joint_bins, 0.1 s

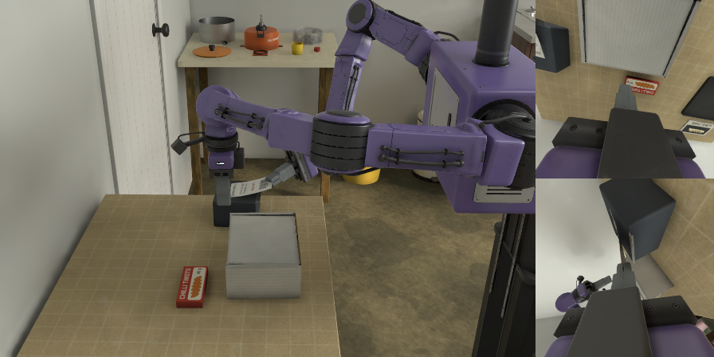R joints 119 56 5 122 -90 56 68, 476 -226 106, 77 58 -27, -35 2 -94, 0. L joints 97 10 78 66 70 99 26, 576 16 184, 0 0 -100, -4 100 0, 0. Torso joints 768. Base. Camera 452 1152 816, 2 -89 -46, -100 -2 0

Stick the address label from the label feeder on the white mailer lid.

139 129 122 135 131 126 126 2 128 128 128 127 128 128 128 0 128 128 128 128
